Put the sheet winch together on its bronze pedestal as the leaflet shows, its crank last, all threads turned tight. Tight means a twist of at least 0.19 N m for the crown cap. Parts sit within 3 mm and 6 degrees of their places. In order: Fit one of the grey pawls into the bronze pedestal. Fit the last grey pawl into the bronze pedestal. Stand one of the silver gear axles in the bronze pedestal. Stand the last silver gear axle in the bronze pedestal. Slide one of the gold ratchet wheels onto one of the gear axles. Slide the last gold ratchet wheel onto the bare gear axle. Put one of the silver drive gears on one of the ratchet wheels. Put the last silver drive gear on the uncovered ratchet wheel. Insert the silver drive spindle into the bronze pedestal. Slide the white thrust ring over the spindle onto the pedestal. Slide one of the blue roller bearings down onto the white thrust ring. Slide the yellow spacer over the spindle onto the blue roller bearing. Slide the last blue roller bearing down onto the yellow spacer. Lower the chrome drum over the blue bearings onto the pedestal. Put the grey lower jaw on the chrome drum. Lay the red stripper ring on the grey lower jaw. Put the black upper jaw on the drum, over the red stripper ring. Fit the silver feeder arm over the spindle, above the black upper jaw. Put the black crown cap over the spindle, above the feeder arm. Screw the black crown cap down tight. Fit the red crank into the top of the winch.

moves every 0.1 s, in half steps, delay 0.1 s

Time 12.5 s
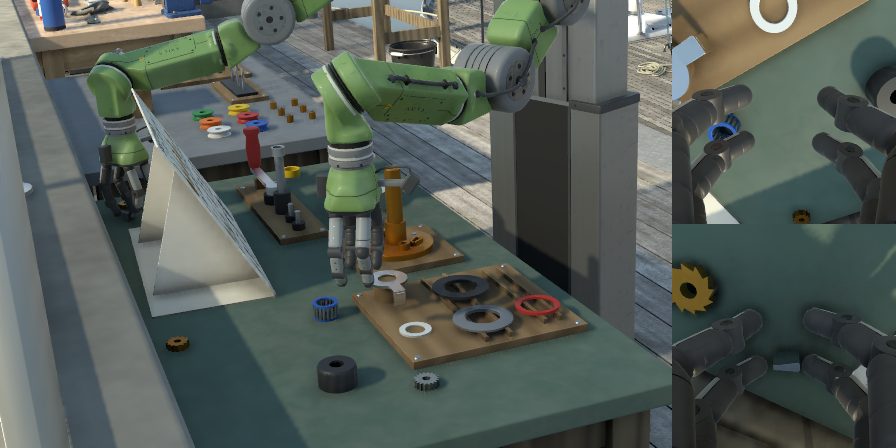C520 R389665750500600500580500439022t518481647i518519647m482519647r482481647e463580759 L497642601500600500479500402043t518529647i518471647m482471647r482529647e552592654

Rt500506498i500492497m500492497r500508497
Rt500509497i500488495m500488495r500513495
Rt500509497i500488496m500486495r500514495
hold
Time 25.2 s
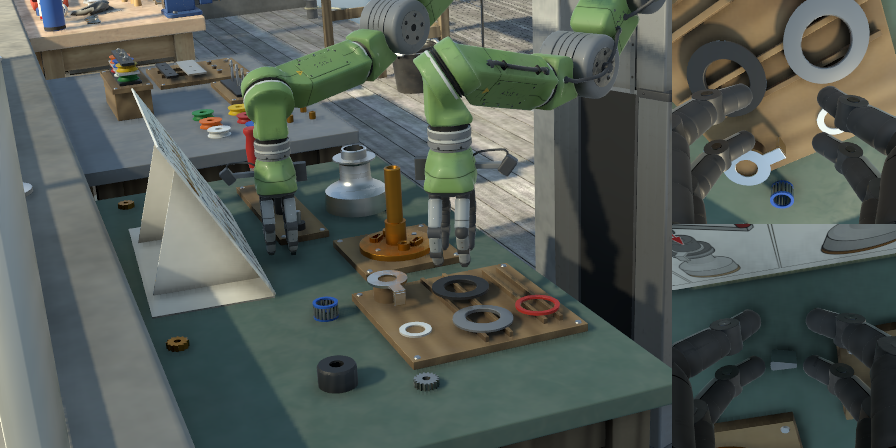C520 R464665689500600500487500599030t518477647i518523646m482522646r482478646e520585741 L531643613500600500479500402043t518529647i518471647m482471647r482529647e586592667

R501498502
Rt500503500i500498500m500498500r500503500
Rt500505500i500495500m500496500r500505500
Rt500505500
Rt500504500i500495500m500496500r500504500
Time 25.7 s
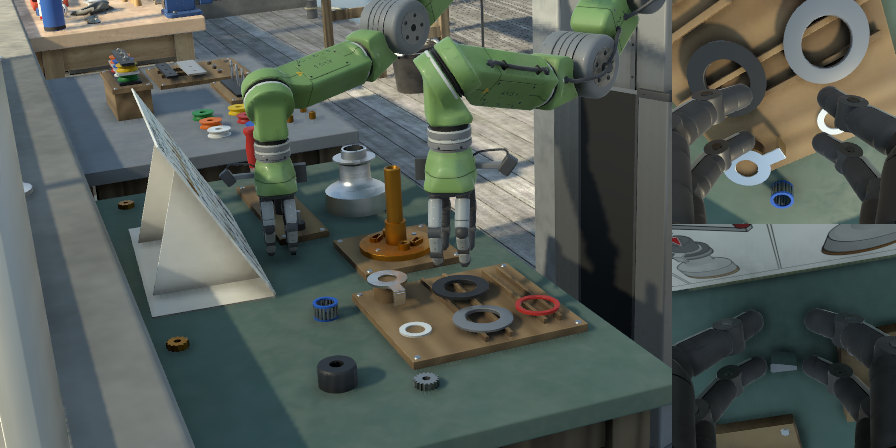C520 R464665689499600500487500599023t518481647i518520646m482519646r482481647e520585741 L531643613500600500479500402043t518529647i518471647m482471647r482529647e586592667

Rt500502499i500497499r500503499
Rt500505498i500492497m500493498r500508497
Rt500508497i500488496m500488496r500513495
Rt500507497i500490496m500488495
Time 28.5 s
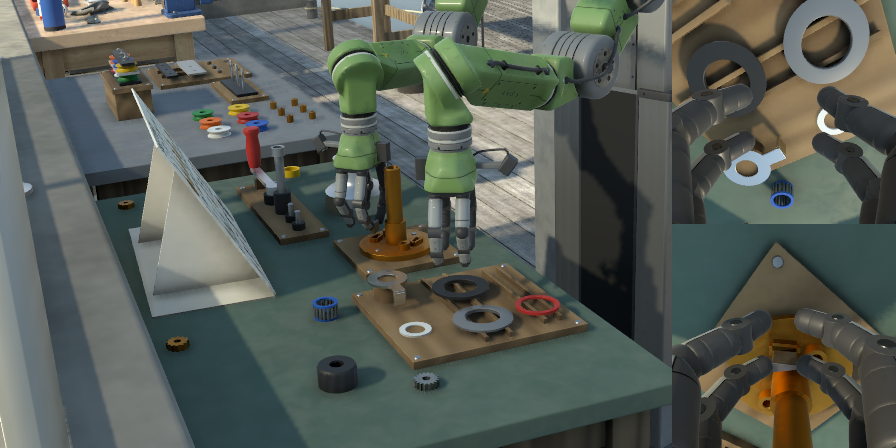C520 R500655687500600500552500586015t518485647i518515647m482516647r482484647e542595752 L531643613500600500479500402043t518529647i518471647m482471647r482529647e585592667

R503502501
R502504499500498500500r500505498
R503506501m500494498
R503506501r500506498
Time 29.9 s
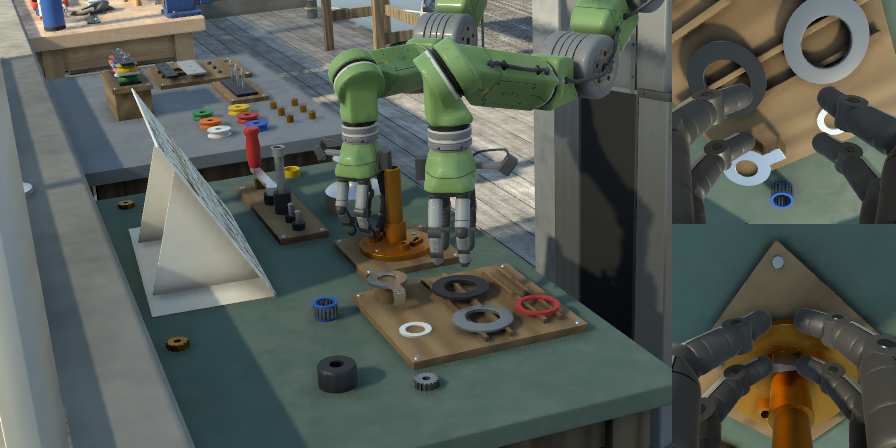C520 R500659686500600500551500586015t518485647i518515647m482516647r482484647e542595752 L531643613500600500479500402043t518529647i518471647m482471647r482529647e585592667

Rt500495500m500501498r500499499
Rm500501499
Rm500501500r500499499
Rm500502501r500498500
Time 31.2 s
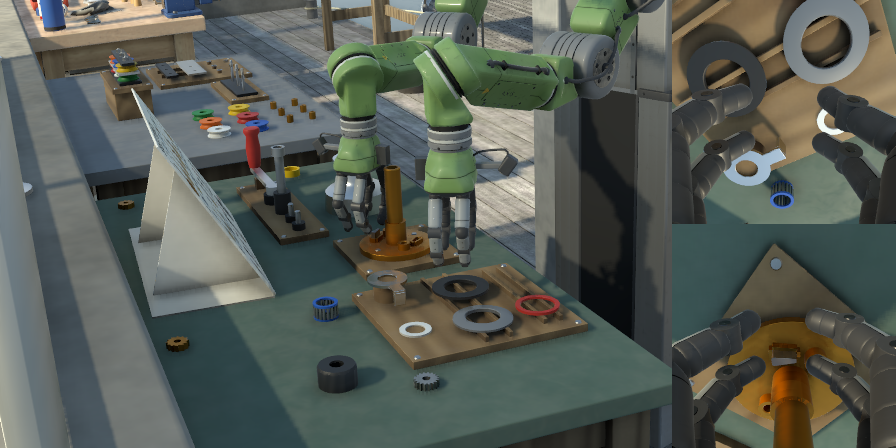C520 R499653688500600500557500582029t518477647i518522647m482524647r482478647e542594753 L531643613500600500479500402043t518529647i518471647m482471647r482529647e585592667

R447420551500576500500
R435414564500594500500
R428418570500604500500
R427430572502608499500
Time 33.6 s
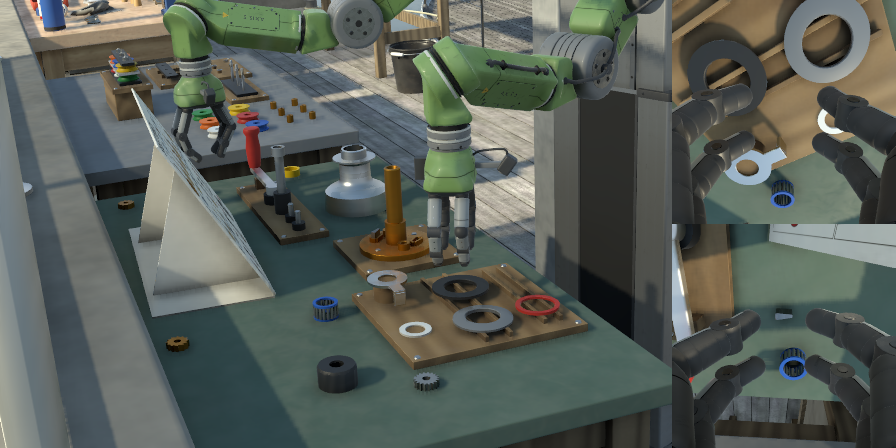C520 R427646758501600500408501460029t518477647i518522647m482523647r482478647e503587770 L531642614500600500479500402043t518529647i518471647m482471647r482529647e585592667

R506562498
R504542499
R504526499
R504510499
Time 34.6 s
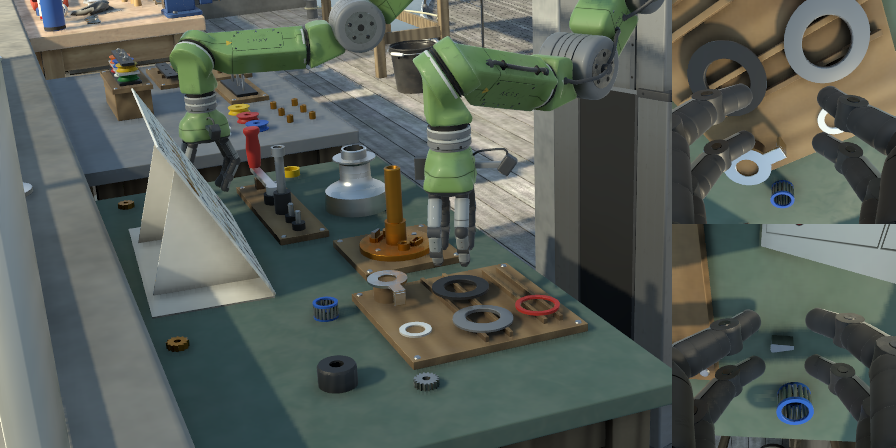C520 R427659758500600500409500459029t518477647i518522647m482523647r482478647e503588770 L531642614500600500479500402043t518529647i518471647m482471647r482529647e585592667

hold
hold
hold
R503510501
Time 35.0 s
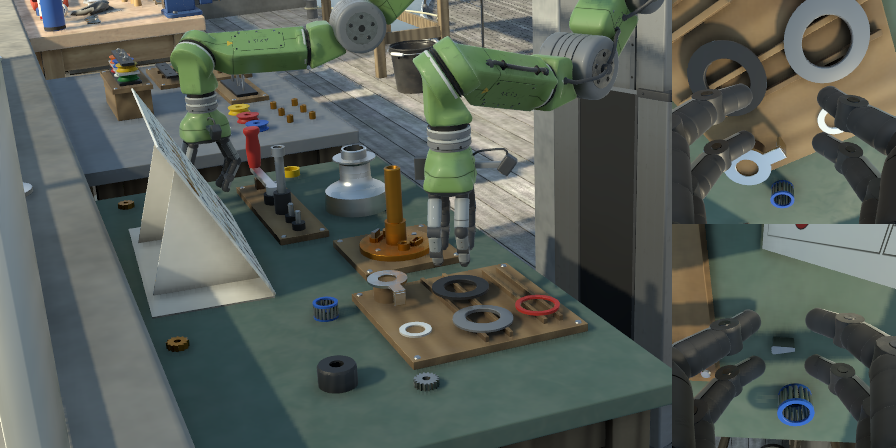C520 R427659758500600500409500459029t518477647i518522647m482523647r482478647e503589770 L531642614500600500479500402043t518529647i518471647m482471647r482529647e585592667

R503524501
R504528501
R503522501
R503512501
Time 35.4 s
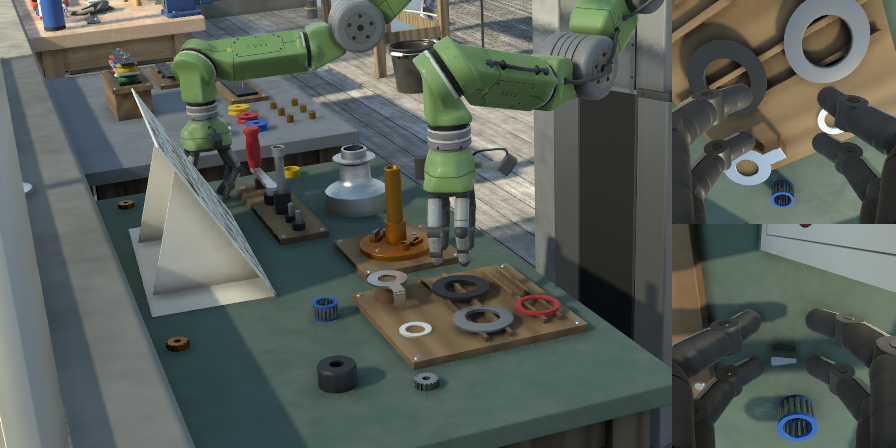C520 R427664758500600500409500459029t518477647i518522647m482523647r482478647e503588770 L530643614500600500479500402043t518529647i518471647m482471647r482529647e585592667

R503504501
hold
Rt500503500i500497500m500497500r500503500
Rt500505500i500494500m500495500r500505500
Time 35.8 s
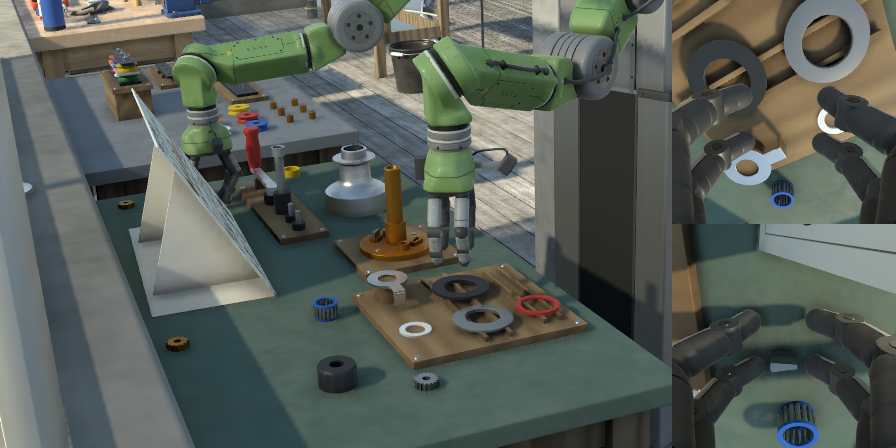C520 R427665758500600500409500459028t518478647i518522647m482522647r482478647e503588770 L531642614500600500479500402043t518529647i518471647m482471647r482529647e585592667

Rt500505500m500495500r500505500
Rt500504500i500496500m500495500r500504500
Rt500504499i500494498m500495498r500506498
Rt500501500i500499500m500498500r500502500
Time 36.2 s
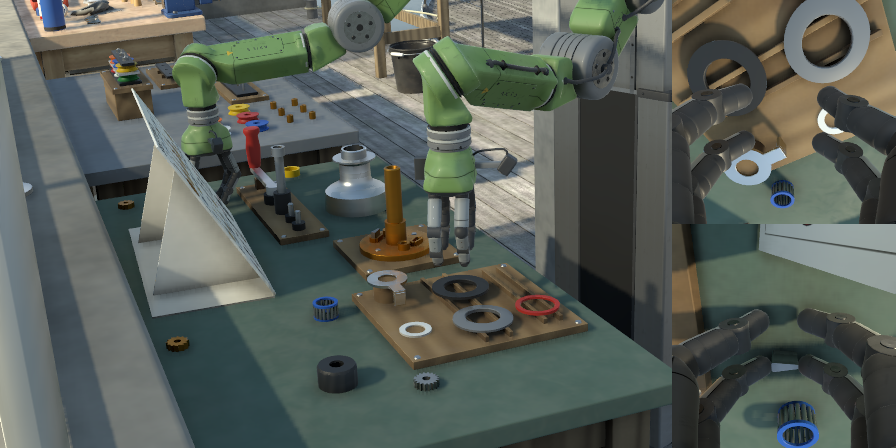C520 R427665758500600500409500459016t518484646i518516646m482517647r482483647e503588770 L530643614500600500479500402043t518529647i518471647m482471647r482529647e585592667

Rt500502500i500496499m500496499r500505499
Rt500505498i500492497m500491497r500509497
Rt500499500i500501500m500498500r500501500
Rt500498501
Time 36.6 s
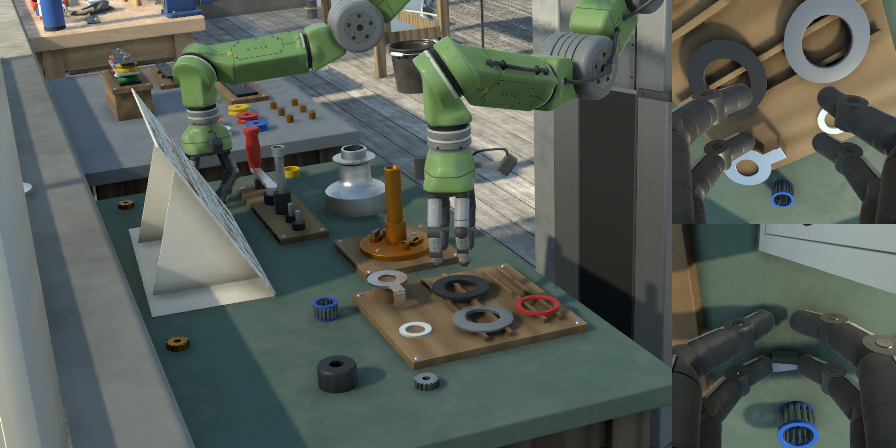C520 R427665758500600500409500459007t518487645i518510645m482517647r482484647e503588770 L530642614500600500479500402043t518529647i518471647m482471647r482529647e585592667

Ri500505502
R504496499
R504490499m500497500
R503480501m500497499r500502499
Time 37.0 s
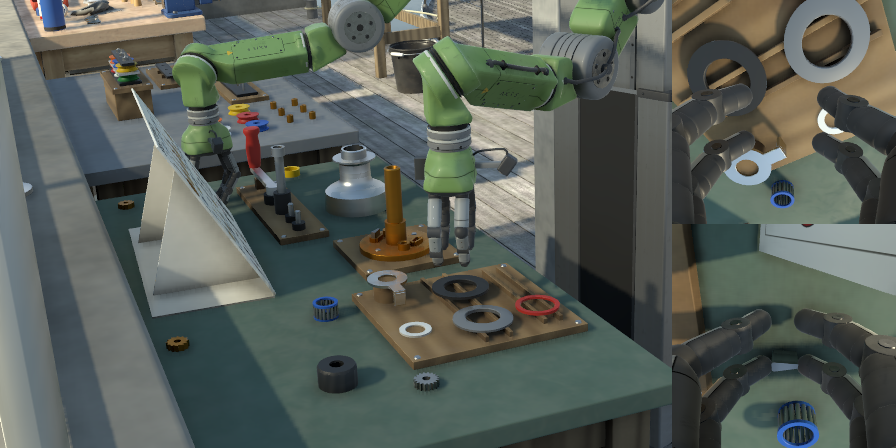C520 R427664758500600500409500459015t518484647i518515646m482517647r482483647e503588770 L530643614500600500479500402043t518529647i518471647m482471647r482529647e585592667

R503464501r500503499
R503450501m500497499
R502432499m500497499
R504420499
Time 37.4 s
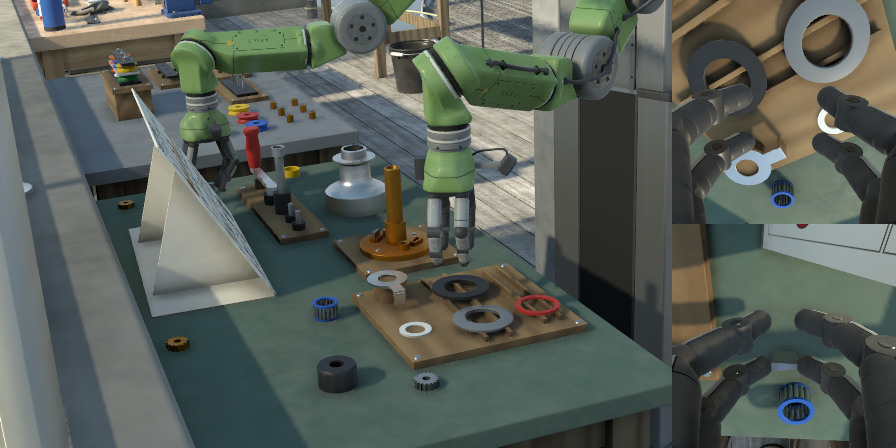C520 R427655758500600500409500459015t518484647i518515646m482516647r482483647e504589770 L530642614500600500479500402043t518529647i518471647m482471647r482529647e585592667

R506412494500498500500m500496499r500504499
R512410486502496499500
R525410469501494497500
R541410451501492497500m500496498
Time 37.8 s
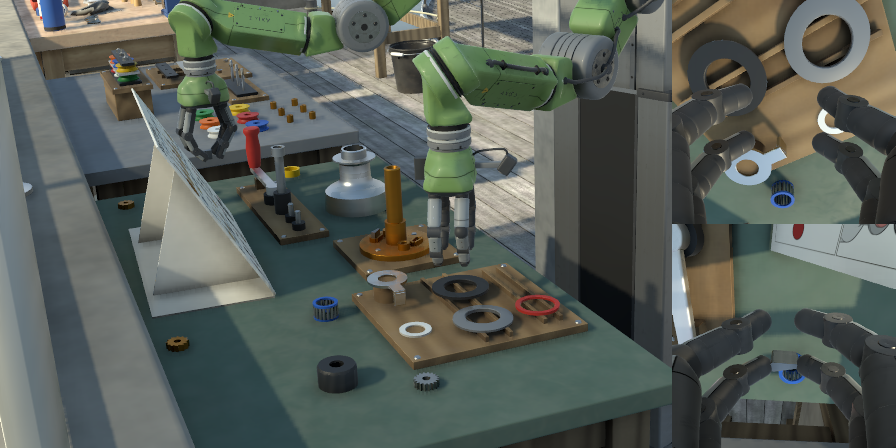C520 R429637755499600500410499457015t518485647i518515646m482516647r482483647e505587769 L530642614500600500479500402043t518529647i518471647m482471647r482529647e585592667

R557412429500488500500r500505498
R568414412500486500500e528472463 Le497500499
R576426406499486498500e536454463 Le497502499
R582438404501484497500
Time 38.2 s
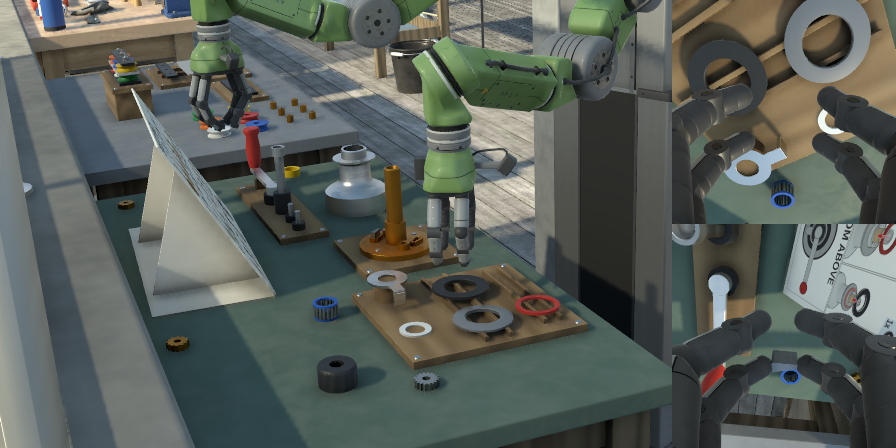C520 R442620738499600500414499449015t518485647i518515646m482517647r482484647e512583762 L530642614500600500479500402043t518529647i518471647m482471647r482529647e585593667

R585458407501484497500m500495499
R586472409499484498500r500505499
R587488413499484498500
R590496416499482498500
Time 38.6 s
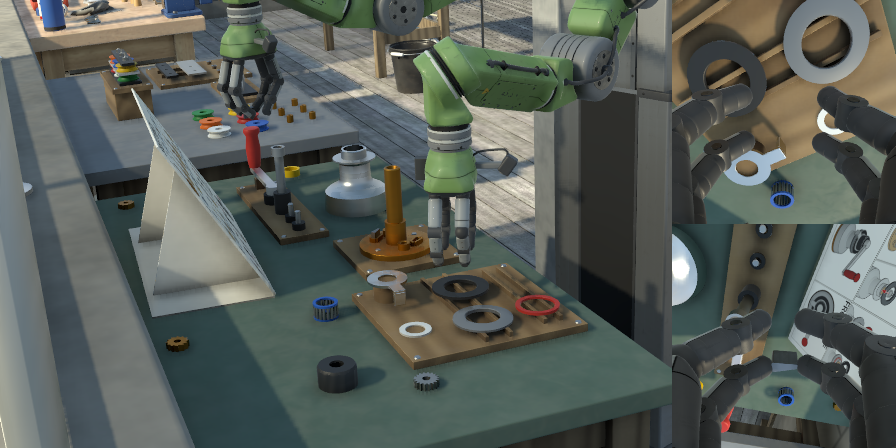C520 R459613718499600500420499439015t518485647i518515646m482516647r482484647e521579756 L531643614500600500479500402043t518529647i518471647m482471647r482529647e585593667

R593500419499482498500m500494498
R595500423499484498500
R598498428499484498500r500506498
R600498432499484498500
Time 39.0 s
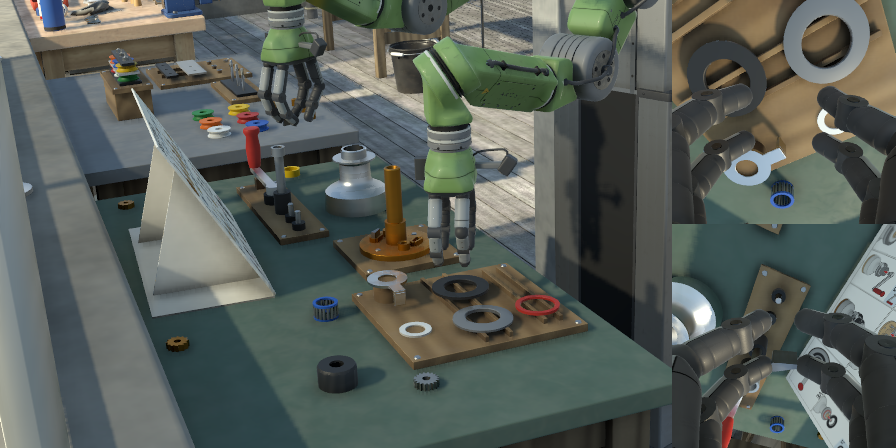C520 R478613702499600500428500430015t518485647i518515646m482516647r482484647e531579751 L531643613500600500479500402043t518529647i518471647m482471647r482529647e585593667

R603498435499484498500
R606500438499484498500m500494498
R609500441499484498500
R608500444500484500500
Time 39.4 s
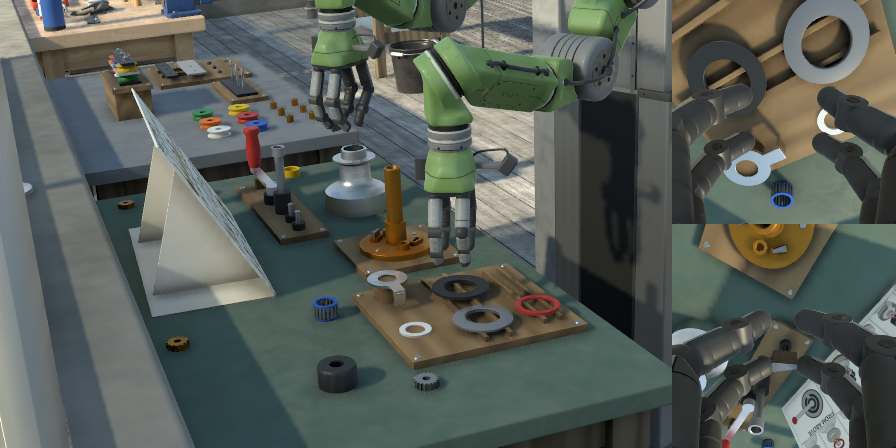C520 R500613688500600500437500422015t518485647i518515646m482516647r482484647e540579748 L531643613500600500479500402043t518529647i518471647m482471647r482529647e585593667

R605506447500484500500
R596516454497486499500m500493498r500506497
R581532463497488499500
R559548474499492498500
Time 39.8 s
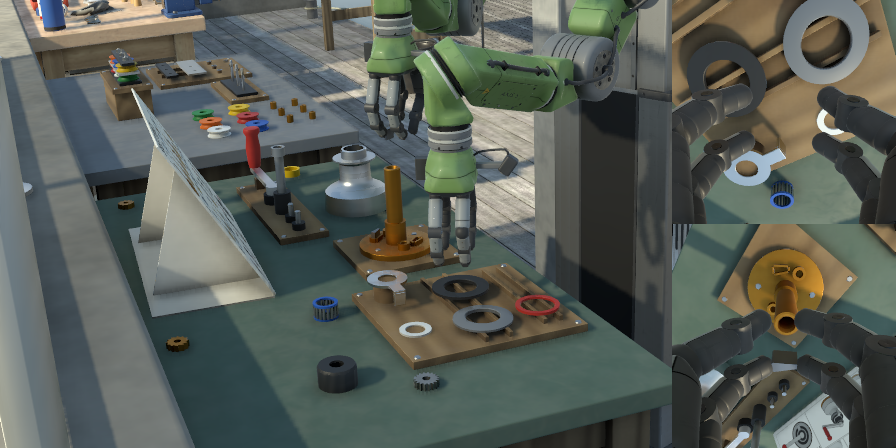C520 R520617677499600500445500416015t518485647i518515646m482516647r482484646e546582744 L531643613500600500479500402043t518529647i518471647m482471647r482529647e585593667

R535564484499494498500r500507498
R517576494
R504584501
R501584502
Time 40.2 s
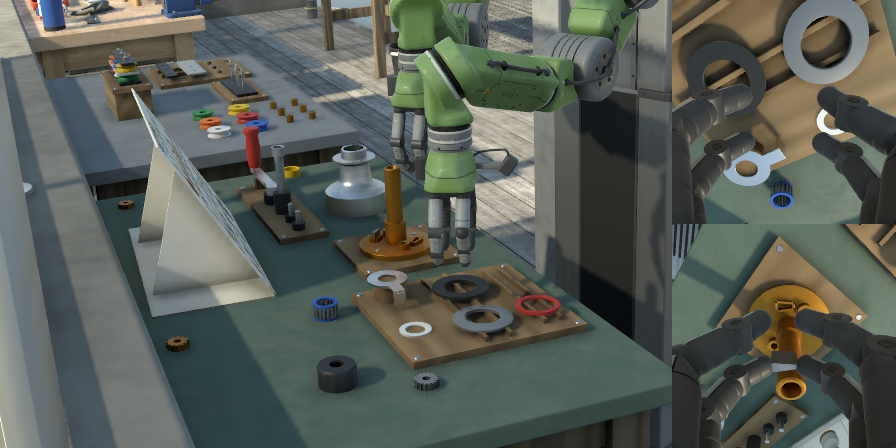C520 R525633674500600501448501415015t518485647i518515646m482516647r482484646e548593744 L531643613500600500479500402043t518529647i518471647m482471647r482529647e585593667

R501584504
R501580504
R499568504
R499556504m500493497
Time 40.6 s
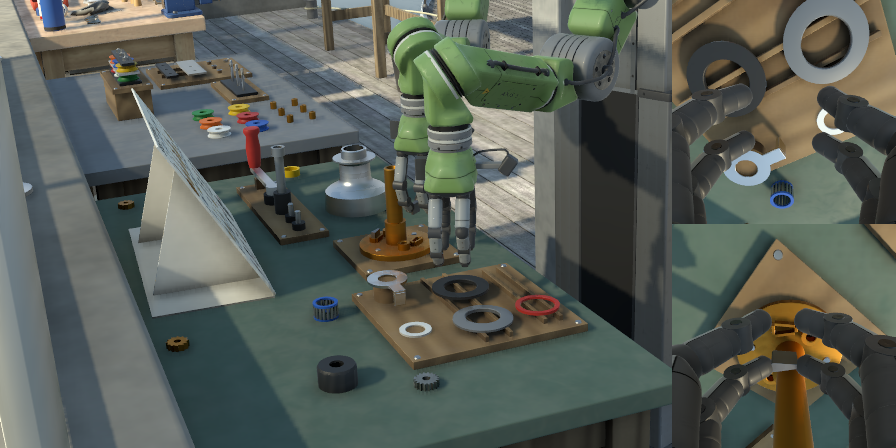C520 R525649674500600501447501415015t518485647i518515646m482516647r482484646e549599747 L531643613500600500479500402043t518529647i518471647m482471647r482529647e585593667

R499538504
R501524502m500492497r500508498
hold
hold
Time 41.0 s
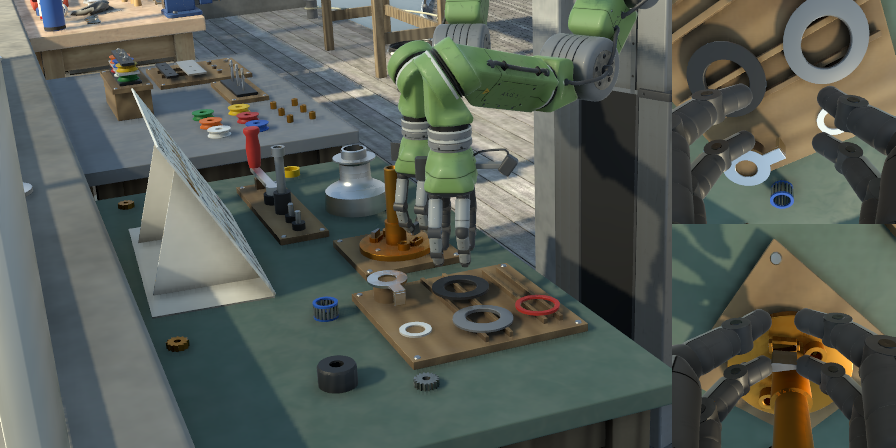C520 R524655674500600500447500415015t518485647i518515646m482516646r482484647e549600747 L531643613500600500479500402043t518529647i518471647m482471647r482529647e585593667

hold
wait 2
Rm500492498
R497500505
hold
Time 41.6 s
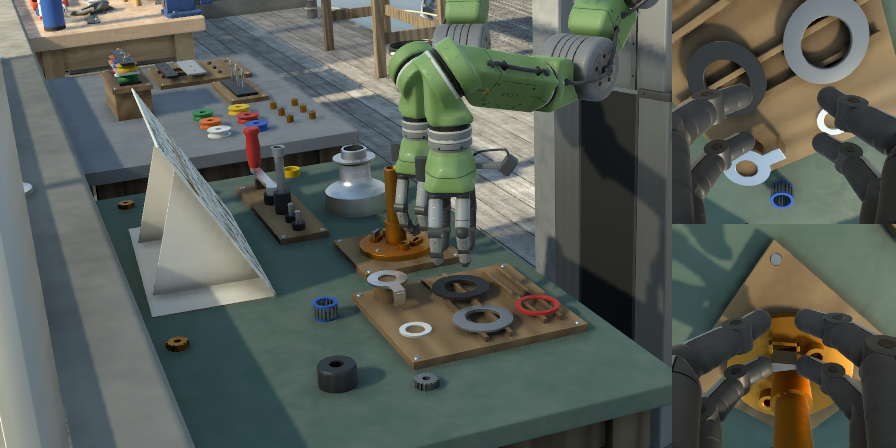C520 R524655674500600500447500415015t518485647i518515646m482516647r482484647e549600748 L531643613500600500479500402043t518529647i518471647m482471647r482529647e585593667

hold
hold
R501500502r500509497
R501504502
R503506501m500492497
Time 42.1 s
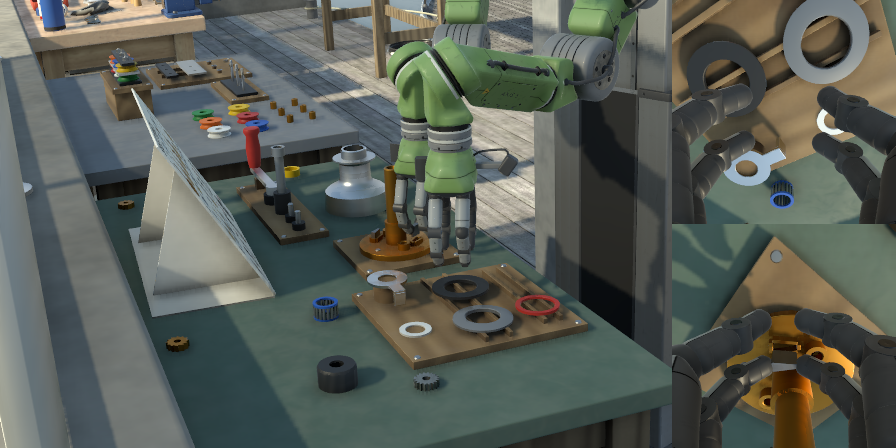C520 R524656675500600500447500415015t518485647i518515646m482516647r482484647e549600748 L531643613500600500479500402043t518529647i518471647m482471647r482529647e585593667

R503506501
R501506502
R501508504
R501510504
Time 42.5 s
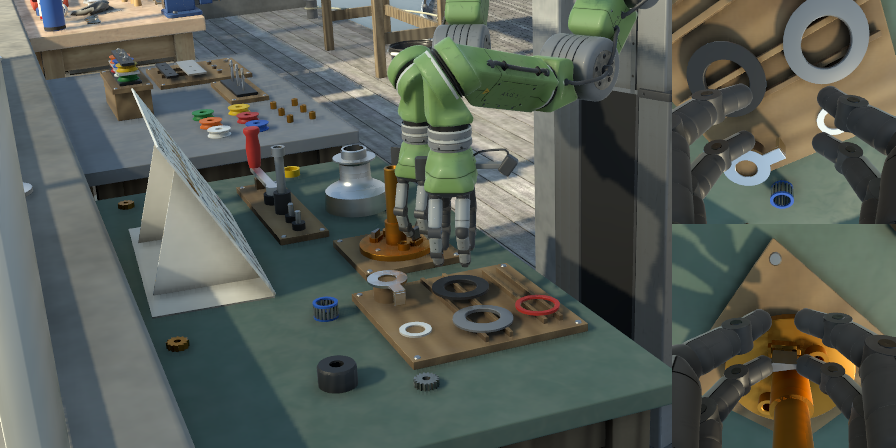C520 R524657675500600500447500415015t518485647i518515646m482516647r482484647e549600748 L531643613500600500479500402043t518529647i518471647m482471647r482529647e585593667

R501510502
Rr500509496
Rm500492497
hold
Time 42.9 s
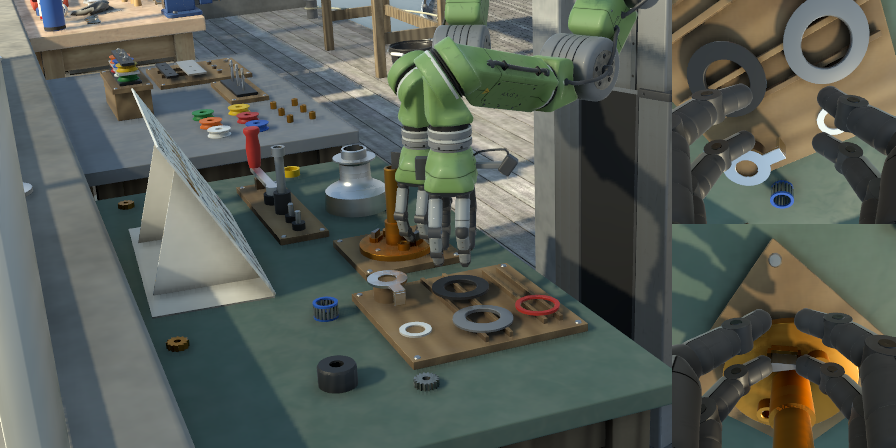C520 R524659675500600500447500415015t518485647i518515646m482515646r482484647e549601748 L531643613500600500479500402043t518529647i518471647m482471647r482529647e585593667

hold
Rt500495500i500506500m500498498r500504497
Rm500499498r500503497
Rm500500498r500502498
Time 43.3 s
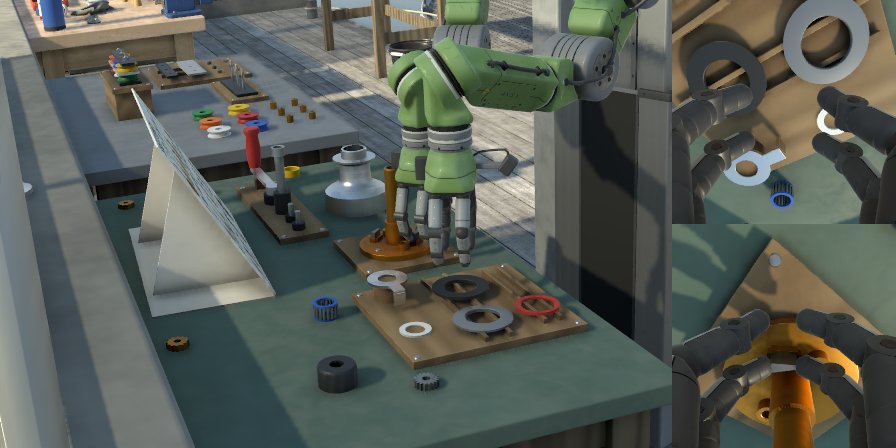C520 R524659675500600500447500415022t518481647i518519646m482516646r482483645e549601748 L531643613500600500479500402043t518529647i518471647m482471647r482529647e585593667

Rt500498500m500501499r500501499
hold
Rm500502500r500500499
Rm500502501r500499500
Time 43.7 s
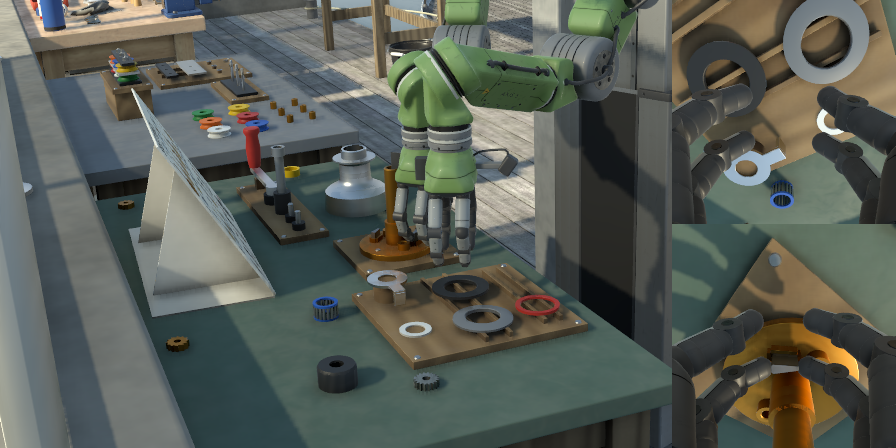C520 R524659675500600500447500415026t518479647i518521647m482518645r482483645e549601748 L531643613500600500479500402043t518529647i518471647m482471647r482529647e585593667

Rm500502501r500498501
Rm500503502r500498502
Rm500504502r500497502
Rr500498501
R501496502m500505502
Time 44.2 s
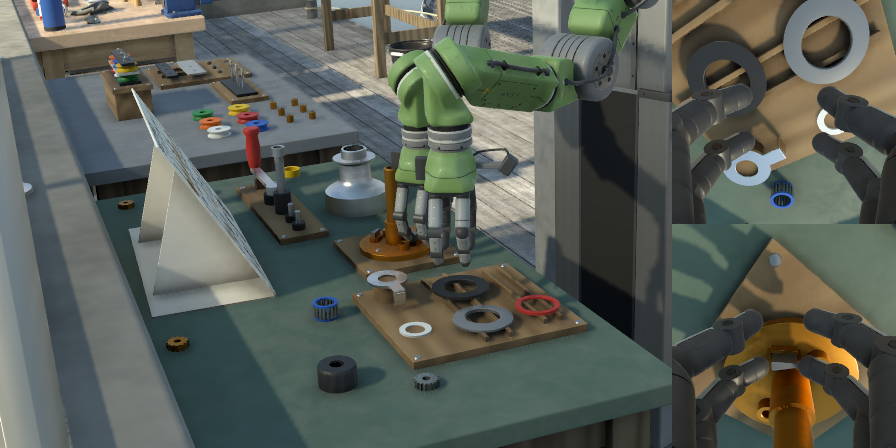C520 R524659675500600500447500415026t518479647i518521647m482518645r482480647e549601748 L531643613500600500479500402043t518529647i518471647m482471647r482529647e585593667

R501488502
R501474502m500505502
R501458504m500502500
R501438504m500499499
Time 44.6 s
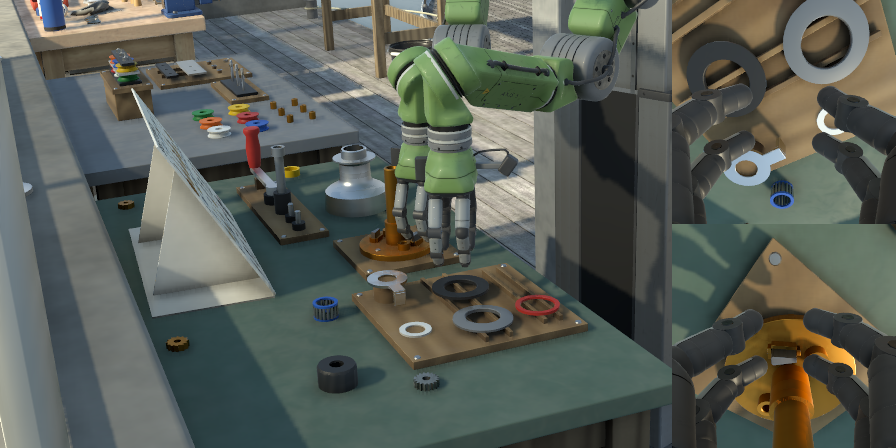C520 R524655675500600500447500415026t518479647i518521647m482523647r482479647e549600748 L531643613500600500479500402043t518529647i518471647m482471647r482529647e585593667

R501420502
R501410502t500502499i500499499m500497499r500502499
R501404502t500505498i500493498m500493498r500507498
R497408505502498499500t500503500i500498500m500498500r500502500
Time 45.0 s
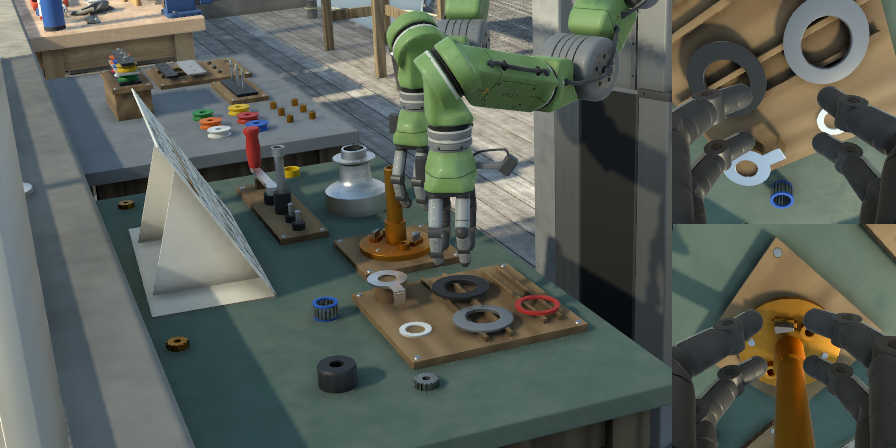C520 R524639675500600499447499415024t518480646i518520646m482520646r482480646e548596745 L531643613500600500479500402043t518529647i518471647m482471647r482529647e585593667

R489416510502496499500t500501500i500499500m500499500r500501500e491446492 Le497500499
R475432521500490500500t500504499i500495499m500495499r500505499e490442503 Le497502499
R460450532500484500500t500501500i500500501m500499500r500501500e489448516 Le497502499
R445472545502478499500t500503499i500495499m500495499r500505499e485458524 Le497502499
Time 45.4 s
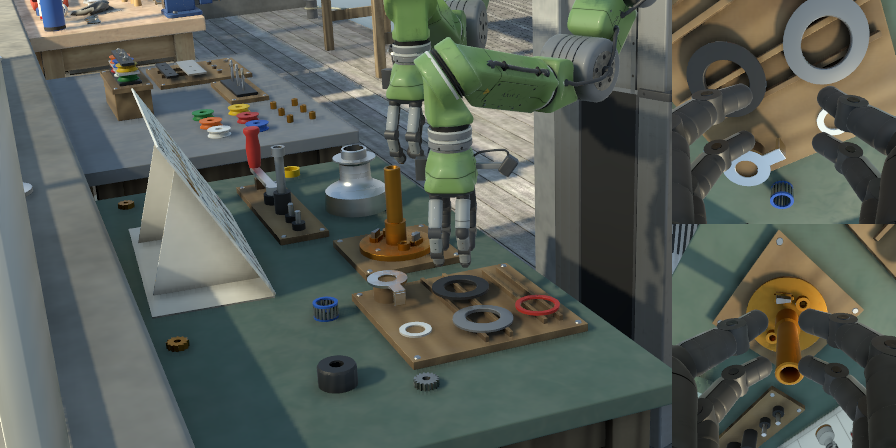C520 R521623677500600499452499412016t518484645i518516645m482516645r482485645e547585746 L531643613500600500479500402043t518529647i518471647m482471647r482529647e585593667

R429488555502472499500t500497501i500503501m500503501r500497501e482468529 Le496500499
R419508562500468500500m500503501e481488532
R414526566501466502500i500503501
R414546566501464502500
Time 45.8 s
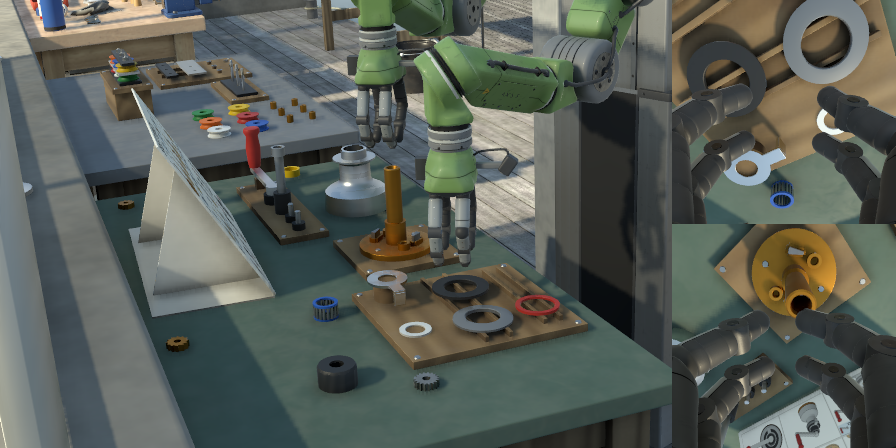C520 R506622689501600500471500404019t518482646i518517646m482517646r482484646e543582753 L531642613500600500479500402043t518529647i518471647m482471647r482529647e585593667

R416564563501464502500
R416580563500466500500
R419586562501468502500
R426582558501470502500
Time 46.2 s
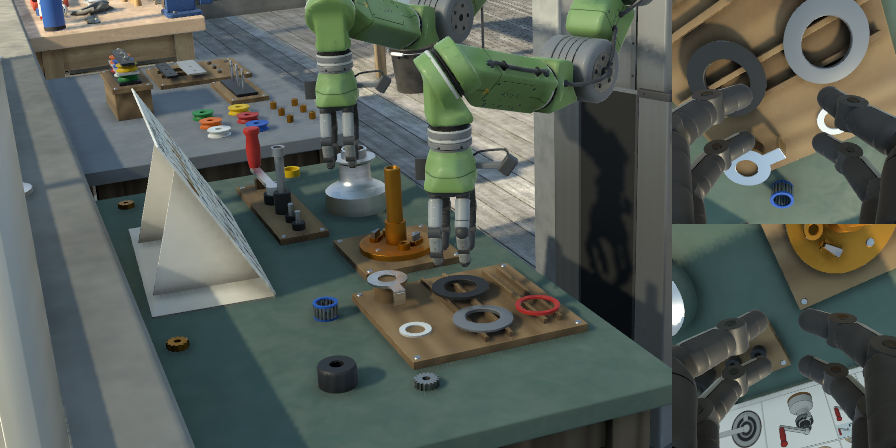C520 R488636702501600500496500400020t518482646i518518646m482518646r482483646e539588758 L531643613500600500479500402043t518529647i518471647m482471647r482529647e585593667

R438570548499474503500
R454550534499482503500
R473532521499488503500
R487518513
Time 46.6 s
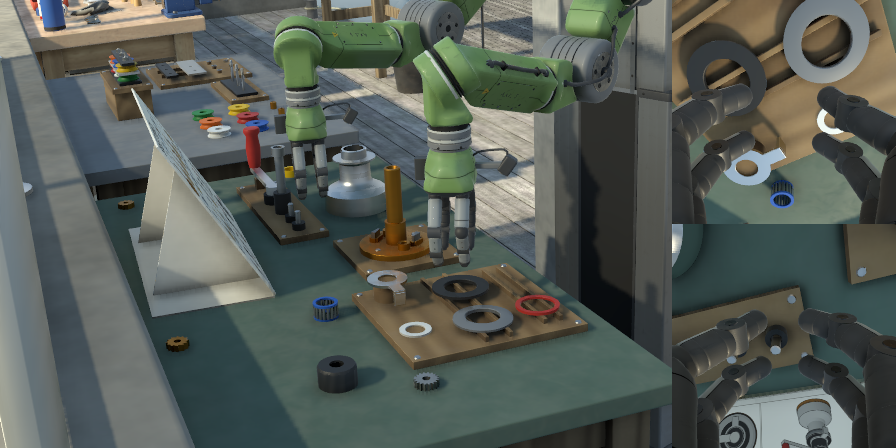C520 R476650711501600500513500401020t518482646i518518646m482518646r482483646e536591760 L531643614500600500479500402043t518529647i518471647m482471647r482529647e585593667

R496506506501498502500
hold
hold
hold
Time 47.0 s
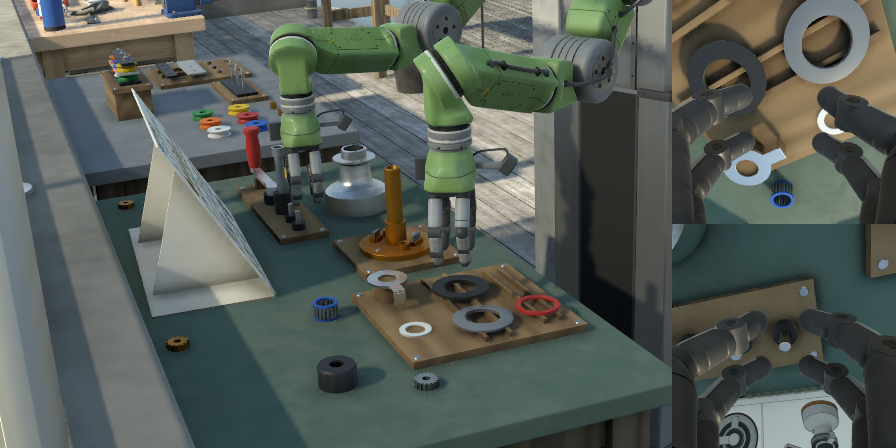C520 R475651712500600500514500401020t518482646i518518646m482518646r482483646e536591760 L531643614500600500479500402043t518529647i518471647m482471647r482529647e585593667

hold
hold
R503500501
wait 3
R503506501
R503516501
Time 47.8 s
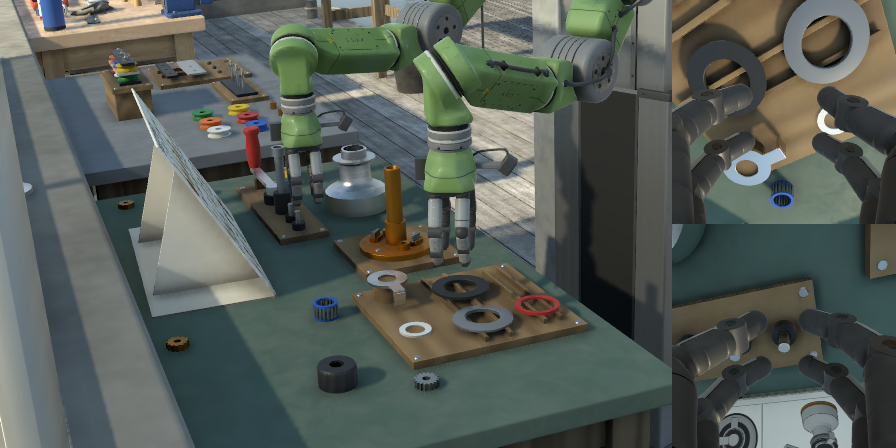C520 R475652712500600500514500401020t518482646i518518646m482518646r482483646e536591760 L531643613500600500479500402043t518529647i518471647m482471647r482529647e585593667

R503524501
R501526502
R501524504
R501518502
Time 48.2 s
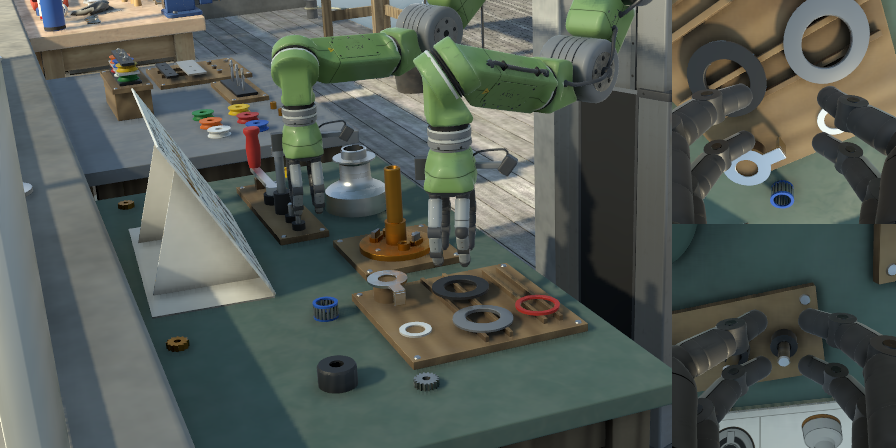C520 R475657712500600500514500401020t518482646i518518646m482518646r482483646e536593760 L531643613500600500479500402043t518529647i518471647m482471647r482529647e585593667

hold
hold
hold
Rt500504500i500495500m500496500r500504500
hold
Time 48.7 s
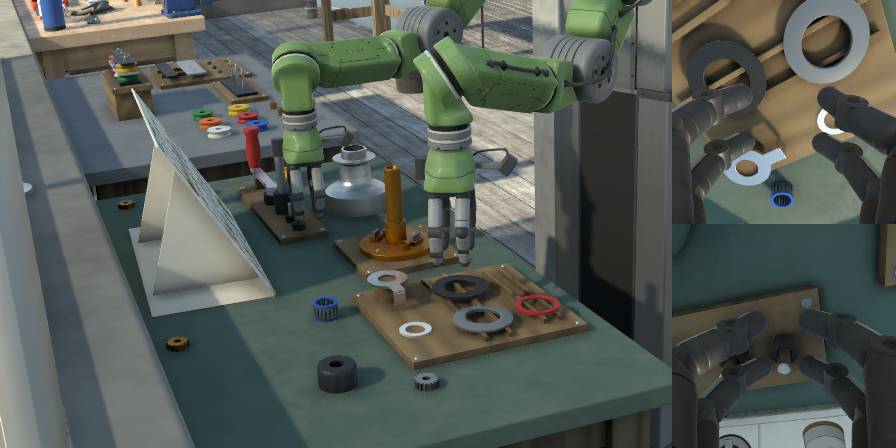C520 R475659712500600500514500401020t518482646i518518646m482518646r482483646e536593760 L531643613500600500479500402043t518529647i518471647m482471647r482529647e585593667

Rt500504500i500495500m500496500r500504500
Rt500504500i500495500m500496500r500504500
Rt500504500i500495500m500496500r500504500
Rt500504500i500495500m500496500r500504500
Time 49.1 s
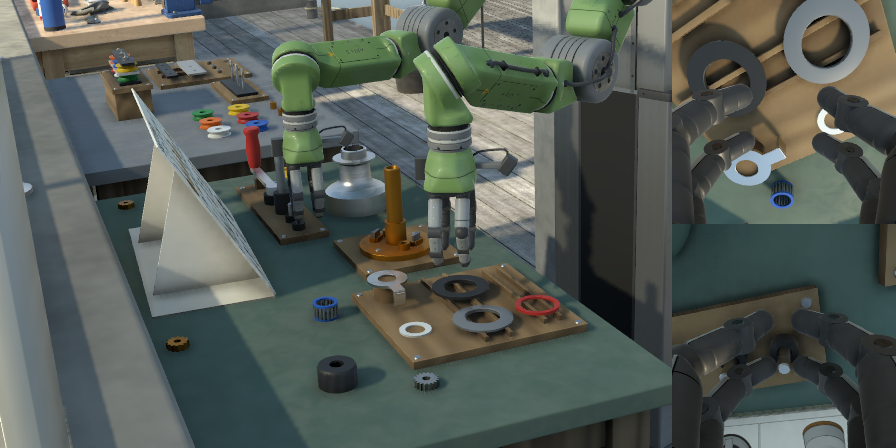C520 R475658712500600500514500401008t518488646i518511647m482513646r482488646e536593760 L531643613500600500479500402043t518529647i518471647m482471647r482529647e585593667

Rt500504500i500495500m500498500r500500501
Rt500504500i500495500m500501500r500499500
Rt500504500m500501500
Rt500501500i500498499m500498499r500503499
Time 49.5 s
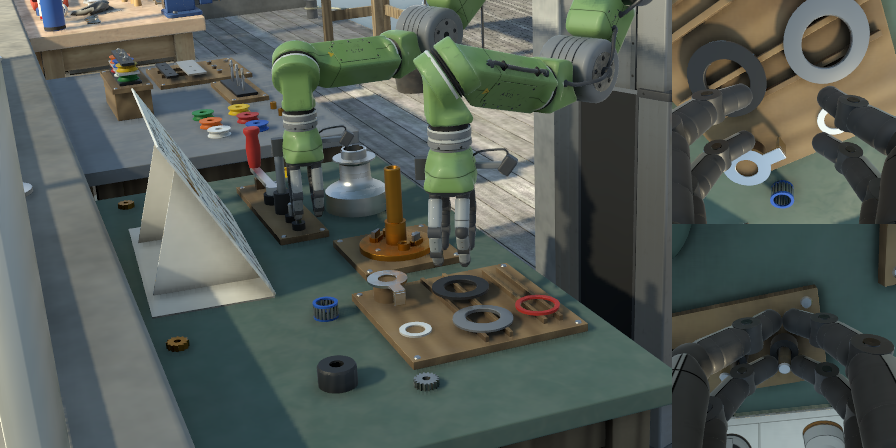C520 R475658712500600500514500401000t518492647i518506647m482512647r482488647e536593760 L531643613500600500479500402043t518529647i518471647m482471647r482529647e585593667

Rt500504498i500493497m500491497r500509497
Rt500503498i500494497m500492498r500508498
hold
Rm500494498
